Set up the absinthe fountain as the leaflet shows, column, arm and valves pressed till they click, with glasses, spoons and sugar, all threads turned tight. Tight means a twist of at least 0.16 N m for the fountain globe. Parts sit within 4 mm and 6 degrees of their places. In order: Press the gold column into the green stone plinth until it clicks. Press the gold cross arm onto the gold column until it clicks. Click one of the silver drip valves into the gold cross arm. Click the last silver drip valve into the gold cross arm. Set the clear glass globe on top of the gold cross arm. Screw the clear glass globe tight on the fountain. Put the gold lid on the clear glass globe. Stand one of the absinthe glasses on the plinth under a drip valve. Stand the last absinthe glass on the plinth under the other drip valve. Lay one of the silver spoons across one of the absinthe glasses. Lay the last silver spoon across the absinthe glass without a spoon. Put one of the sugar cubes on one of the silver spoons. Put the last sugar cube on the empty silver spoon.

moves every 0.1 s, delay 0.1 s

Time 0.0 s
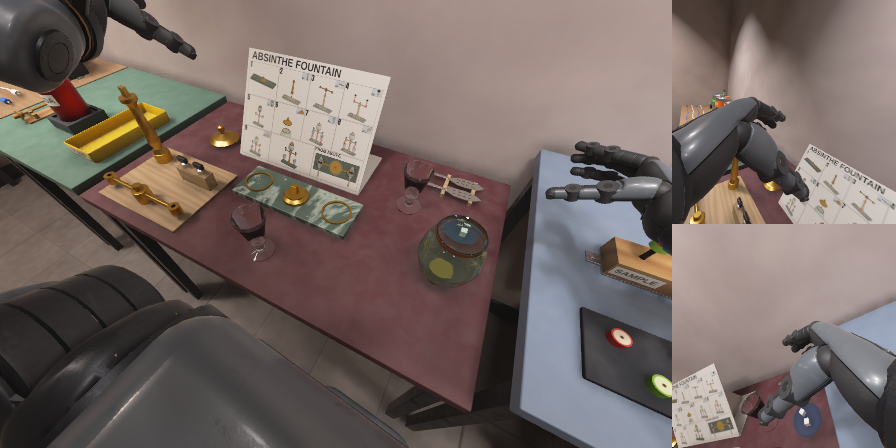C551 R590570329435534568570494571096t517487622i529606624m506607625r482607621e615583196 L435531369539553575565542437096t517513622i529394624m506393625r482393621e386578271

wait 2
Lr501511502
Lr504542495
Lr505563468
Lr504553450
Lr501526455
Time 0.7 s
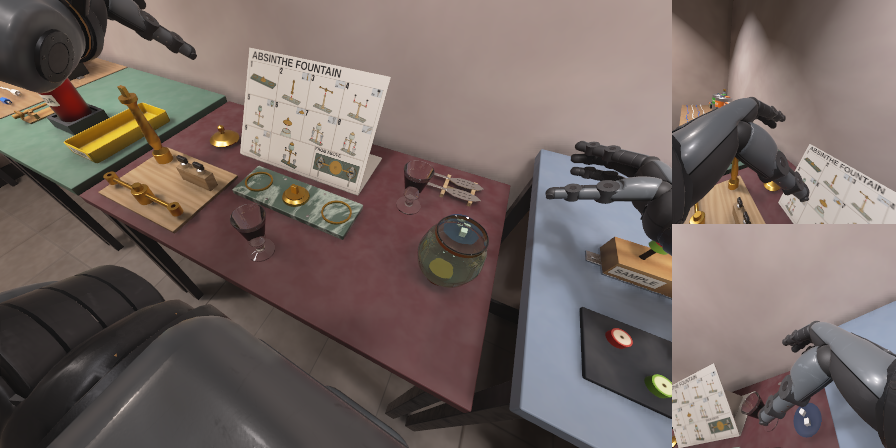C551 R590570329435534568570494571096t517487622i529606624m506607625r482607621e615583196 L435531369539553575565542437096t517513622i529394624m506393625r486435615e386578271

hold
Lr500501493
Lr500499495
L496502501499499500500t500494502i499506501m500506500
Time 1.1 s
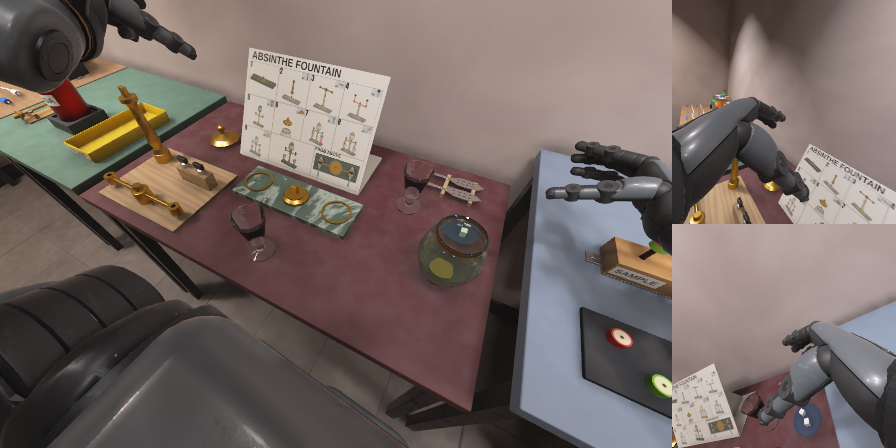C551 R590570329435534568570493571096t517487622i529606624m506607625r482607621e615583196 L435531369539553575565542437096t517513622i529394624m506393625r487461571e386578271

L489505504496499500500t500489502i499511501m500512500
L477510509492498499500t500488502i499511501m500512500
L465515514488497498500t500488500i499512500m500512500
L457519517487497498500t500490500i499512500m500512500
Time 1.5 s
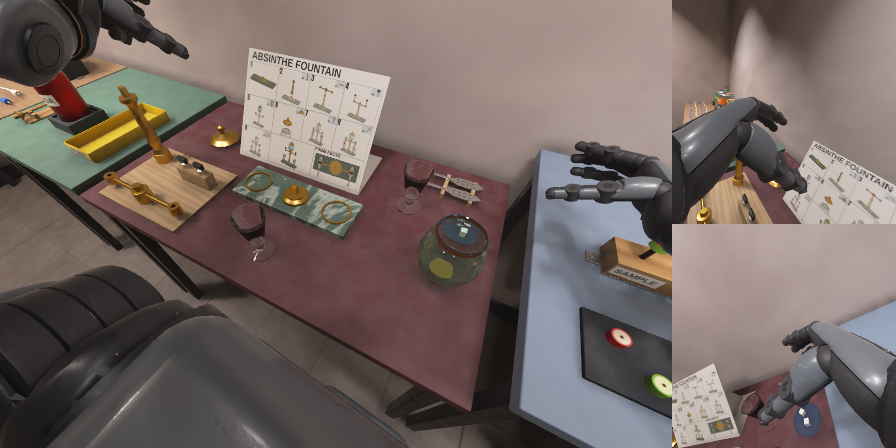C551 R590570329435534568570494571096t517487622i529606624m506607625r482607621e615583196 L430533371538557573566538435083t517503624i528404625m506403625r487460567e386577271

L454521518488498497500t500491500i499511500m500512500
L454523518489498497500t500489500i499511500m500512500
L455524517491498498500t500490500i500505500m500506500
L455525516494498498500t500491500i500505500m500505500
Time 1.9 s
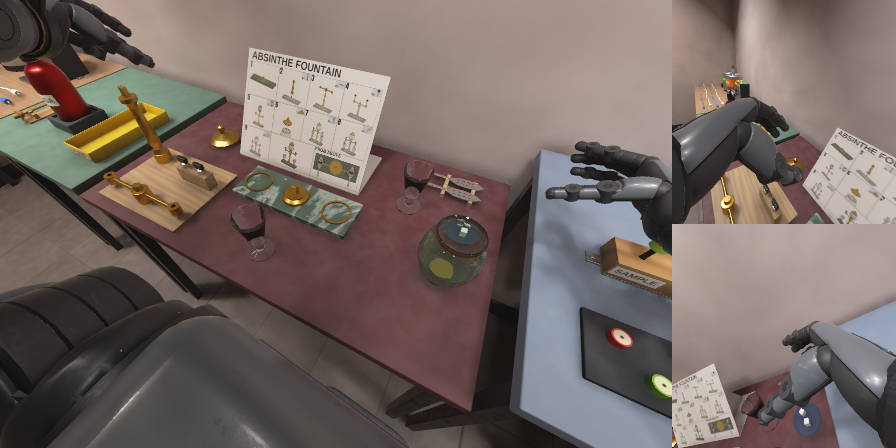C551 R590570329435534568570494571096t517487622i529606624m506607625r482607621e615583196 L411543378539568562570522432057t517492624i527418625m506418625r487460567e385576269

L455526515496498498500t500497499i500503499m500503499
L456527514497497499500t501480496i499513498m500513497r500500498
L456529513497496500500t500499500i500502500m500502500r500501500
L457530511498496501500t501486498i499507500m500507499r500500499
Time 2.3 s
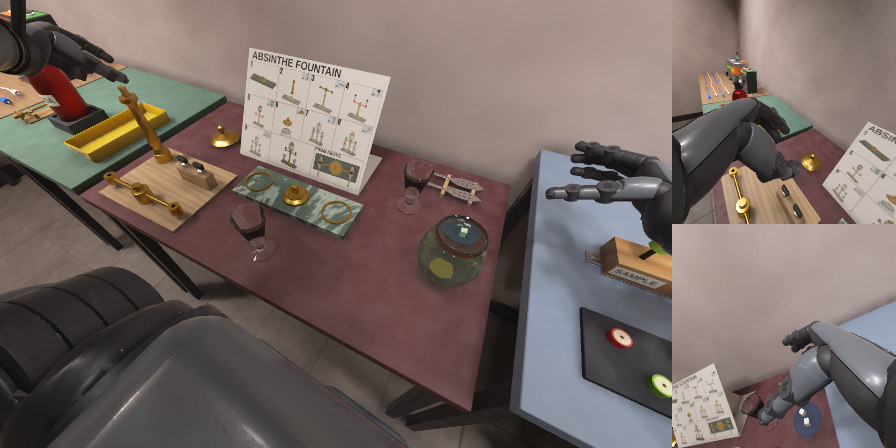C551 R590570329435534568570494571096t517487622i529606624m506607625r482607621e615583196 L392554384539571558572515433040t517481623i526425624m506425624r487459567e386577268

L458531509498496501500t499508501i500495501m500495501r500500501
L459532507497495502500m500497501e503507502
L459533506495493503500t499509501
L460532508492493504500
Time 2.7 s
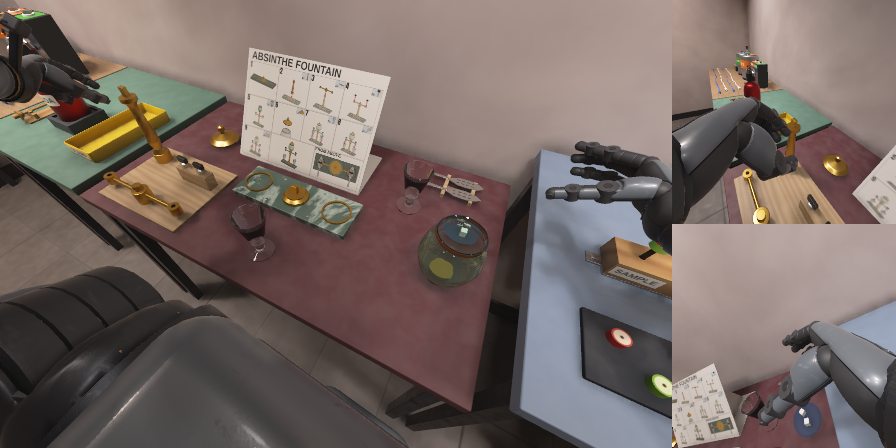C551 R590570329435534568570494571096t517487622i529606624m506607625r482607621e615583196 L374568389535574557576514436036t517478623i526426625m506426624r487460566e387580269

L462528510488492504500
L468519516485492504500
L474508522484494503500
L481499524486495503500
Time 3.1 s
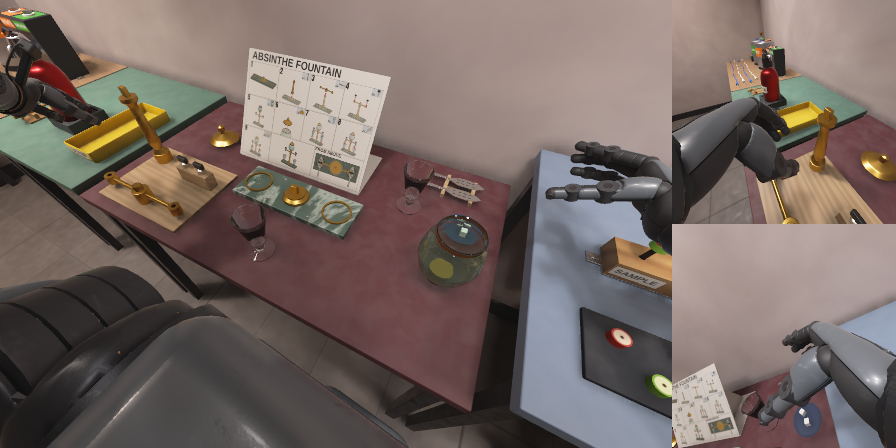C551 R590570329435534568570493571096t517487622i529606624m506607625r482607621e615583196 L357580393525585547582507443042t517482623i526424625m506424625r487460567e385573275

L488495521489496502500
L494494513493498501500
L497496506
hold
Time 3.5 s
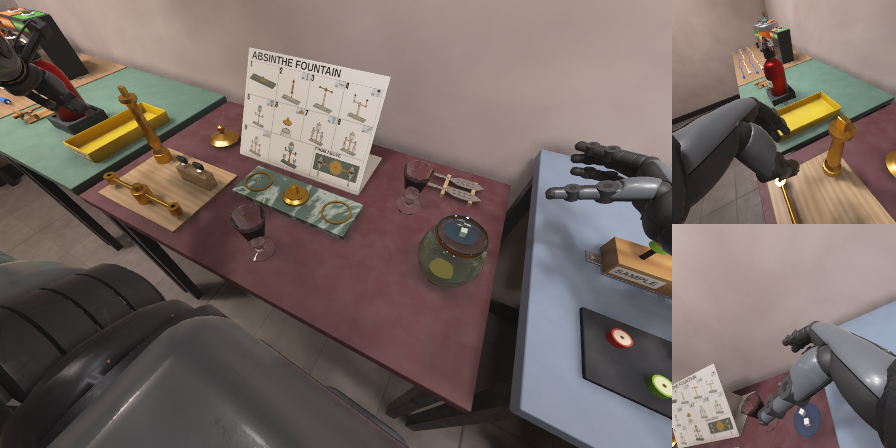C551 R590570329435535568570494571096t517487622i529606624m506607625r482607621e615583196 L351580401522592533584500446042t517482623i526424625m506424625r487460567e387561289

L500499500
hold
hold
L504503504
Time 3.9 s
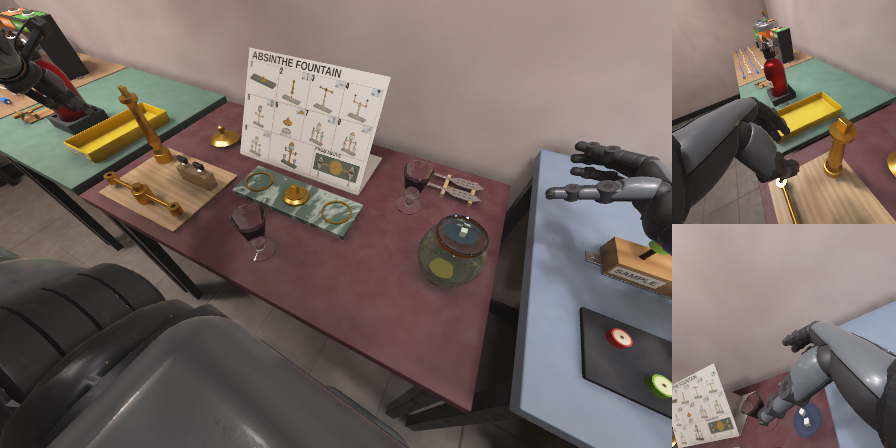C551 R590570329435535568570494571096t517487622i529606624m506607625r482607621e615583196 L351580401521592533584500446042t517482623i526424625m506424625r487460567e387560290

L506508509
L509512514
L511514516e506506511
L512515517501501501500
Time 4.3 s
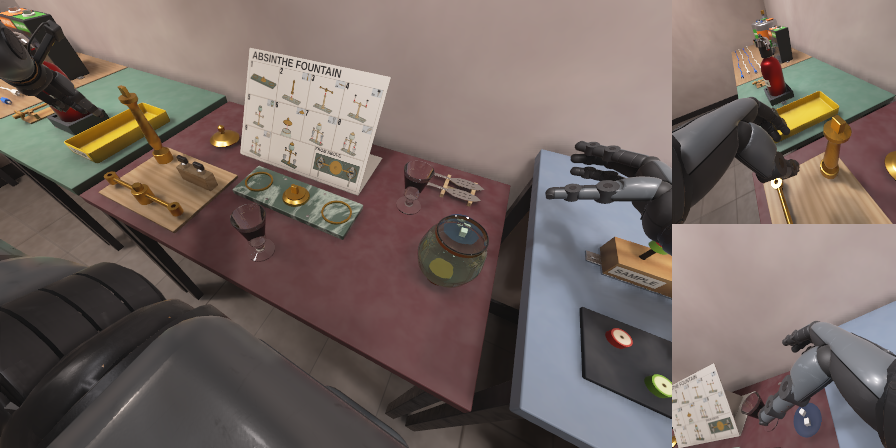C551 R590570329435534568570494571096t517487622i529606624m506607625r482607621e615583196 L353583405521592533584500446042t517482623i526424625m506424625r487460567e388561292

L511515517
L511515518
L512515519
L513516521
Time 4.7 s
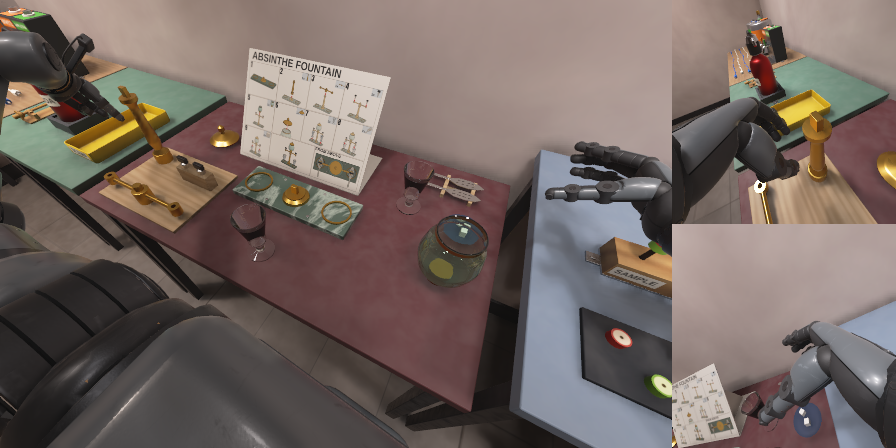C551 R590570329435535568570494571096t517487622i529606624m506607625r482607621e615583196 L358590412521592533584501445042t517482623i526424625m506424625r487460567e391563298

L513516521
L511513518
L508509513
L504505506
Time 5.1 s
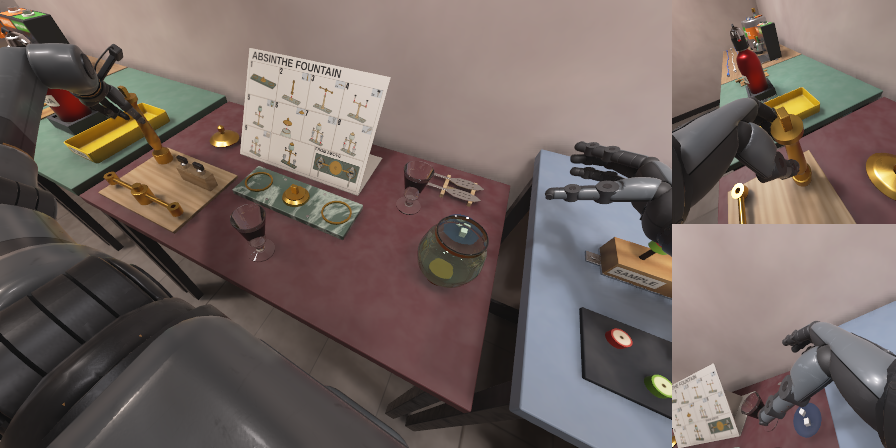C551 R590570329435535568570494571096t517487622i529606624m506607625r482607621e615583196 L364597421521592533584501445042t517482623i526424625m506424625r487460567e395564305

hold
hold
L500499500t500496500i500503500m500503500
Lt500494500i500505500m500505500
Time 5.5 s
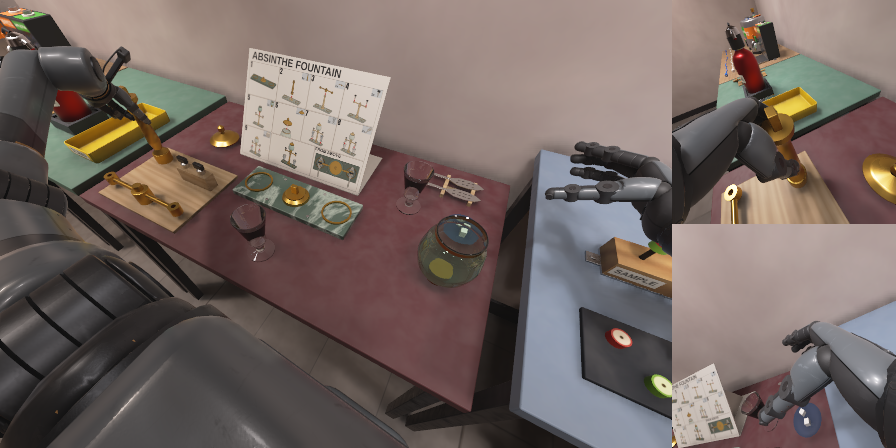C551 R590570329435535568570494571096t517487622i529606624m506607625r482607621e615583196 L365598422521592533584501445042t517482623i526424625m506424625r487460567e396564307

Lm500505500
Lt500496500i500505500m500505500
Lt500496500i500505500m500505500
Li500505500m500505500
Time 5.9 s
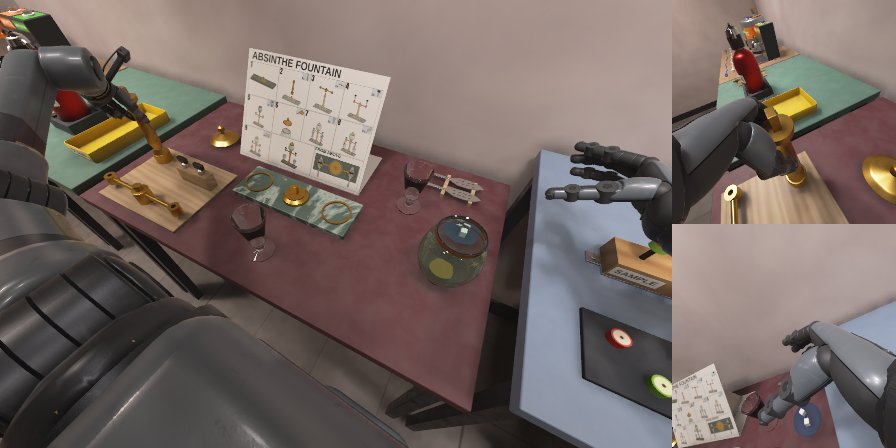C551 R590570329435535568570494571096t517487622i529606624m506607625r482607621e615583196 L365598422521592533584501445031t517477623i526429625m506430625r487460567e397564307

Lt500496500i500505500m500505500
Lt500499500i500505500m500505500
Lt500501500i500505500m500505500
Li500505500m500501500
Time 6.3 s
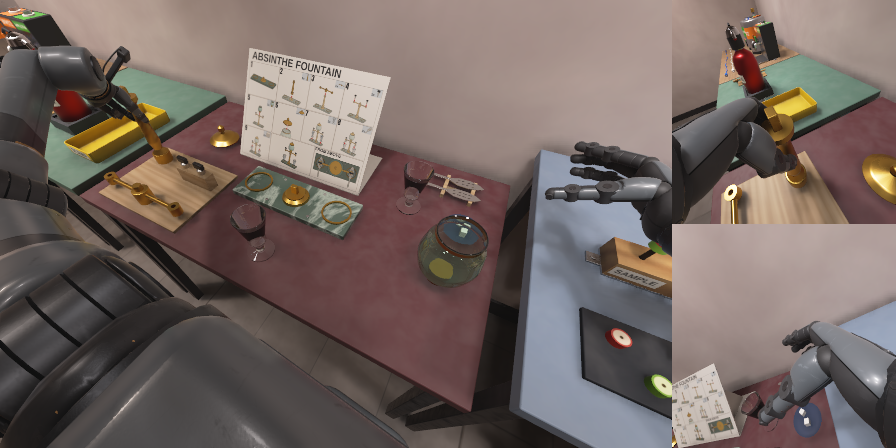C551 R590570329435534568570494571096t517487622i529606624m506607625r482607621e615583196 L365598422521592533584501445022t517474624i525436625m506436625r487460567e396564307

Li499505500
Lt500498500i500502500m500501500
Lt502480495i499509497m500510496r500500498
Lt504467488i499514494m500516493r500500497
